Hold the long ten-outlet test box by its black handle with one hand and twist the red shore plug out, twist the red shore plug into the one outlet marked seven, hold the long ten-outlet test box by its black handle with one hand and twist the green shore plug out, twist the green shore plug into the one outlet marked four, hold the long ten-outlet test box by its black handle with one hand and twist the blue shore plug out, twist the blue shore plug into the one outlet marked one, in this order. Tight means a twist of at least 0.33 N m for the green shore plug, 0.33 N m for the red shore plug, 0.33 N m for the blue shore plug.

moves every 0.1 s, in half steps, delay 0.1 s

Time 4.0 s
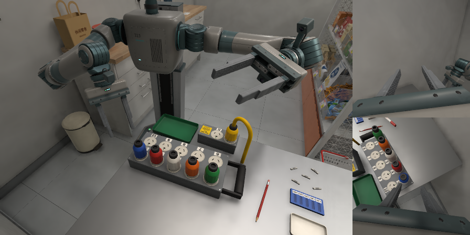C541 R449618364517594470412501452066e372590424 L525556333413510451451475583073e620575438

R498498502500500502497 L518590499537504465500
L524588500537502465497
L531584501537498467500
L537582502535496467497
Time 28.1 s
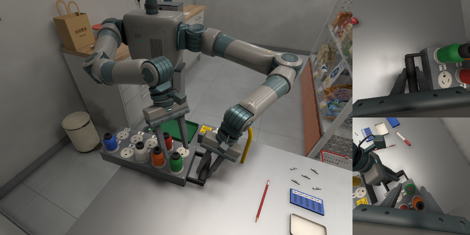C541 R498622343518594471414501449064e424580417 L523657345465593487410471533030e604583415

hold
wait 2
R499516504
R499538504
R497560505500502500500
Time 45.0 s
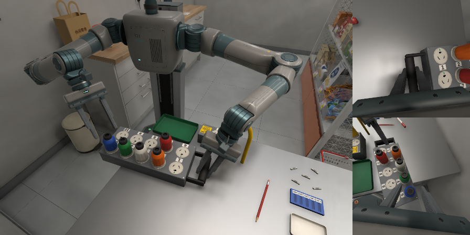C541 R433622367532588465426500433064e348593437 L522657345465593487410471533030e604583415

R498538502
R499560504
R499566504500502500500
R499570504
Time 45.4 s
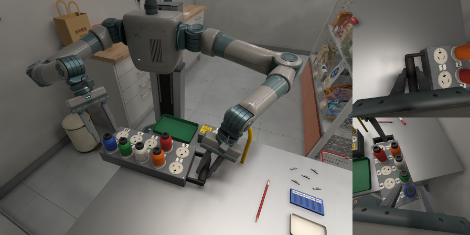C541 R433628367532588465426500432064e348596438 L522657345465593487410471533030e604583415

R498568502
R498560502
R496548503
R498528502
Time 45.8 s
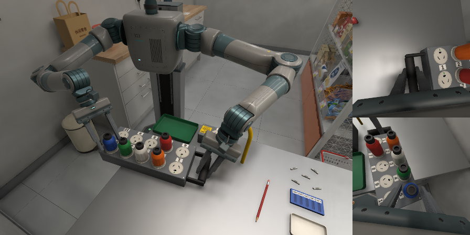C541 R433641367531588465426500433064e347604441 L522657345465593487410471533030e604583415

hold
hold
R499498504500500500460
R499498504500500500460
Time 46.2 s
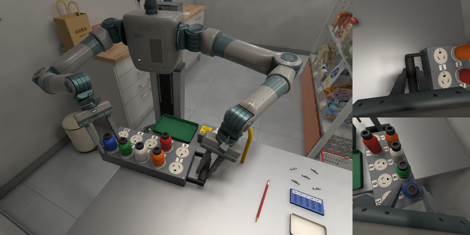C541 R433643367531588465426500433064e347606441 L522657345465593487410471533030e604583415

R499498504500500500460
R498498502500500500490
R498498502500500500490
R498498502500500500490
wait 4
R498498502500490500500
R498498502500480500500
R501498504500466500500
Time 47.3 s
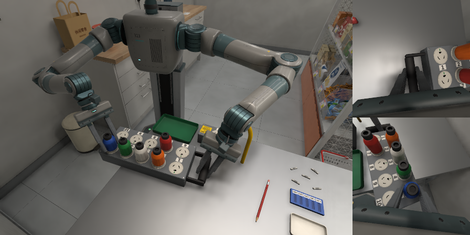C541 R433643367532588466427500432047e347606441 L522657345465593487410471533030e604583415

R501498504500456500500
R501498506500450500500
R501498506500450500500
R499498506500452500500
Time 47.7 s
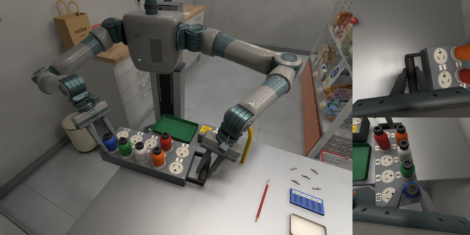C541 R433643367538588473441500419047e347605441 L522657345465593487410471533030e604583415

R499498506500458500500
R499498504500466500500
R499498504500472500500
R499492504
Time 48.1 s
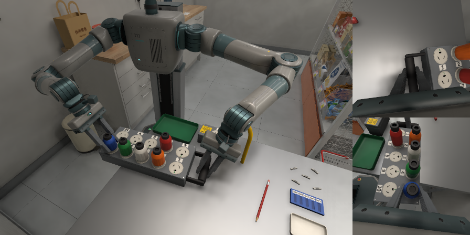C541 R433643368543588483463500407047e348604440 L522657345465593487410471533030e604583415

R499486504500488500500
R500482502502494498500
R500478502504494497500
R501476504500496498500
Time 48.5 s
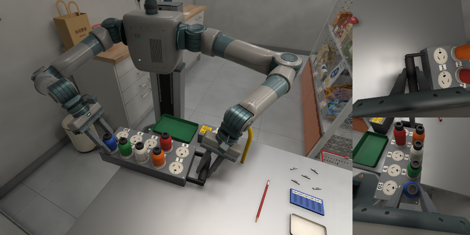C541 R433643368544589485467500406047e348603440 L522657345465593487410471533030e604583415

R501476506494498501500
R499480504497508496500
R498482502503516495500
R498484502501506496500
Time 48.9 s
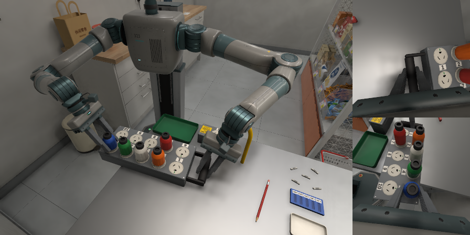C541 R433641368543589484465500406047e348602439 L522657345464592488411469533030e604583416

R499486504494490501500
R499486504496496499500
R498486502501510496500
R498486502501504496500
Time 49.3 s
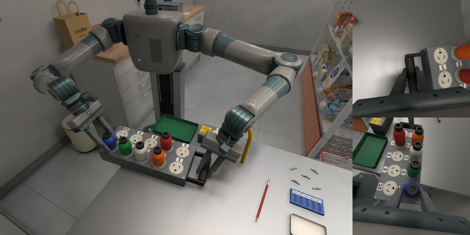C541 R433640368543589484465500406047e348602439 L522657345464593488411470533030e604583416

R499488504496488499500
R499488504496494501500
R499488504502510498500
R499486506500502498500
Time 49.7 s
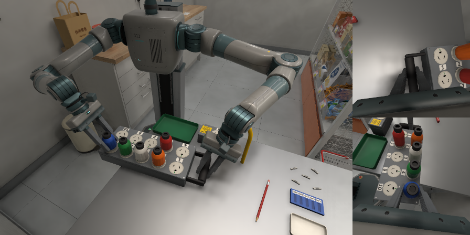C541 R433640367543589483465500406047e348602439 L522657345464593488410470532030e604583416

R499488504496490499500
R498488502498494498500
R498488502504510497500
R499488504502502498500
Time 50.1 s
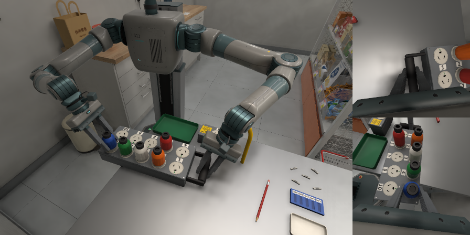C541 R433640368543589484465500406047e348602439 L522657345464593488410470533030e604583416

R499488506494490499500
R499488504496496499500
R498488502504510497500
R499486504502502498500
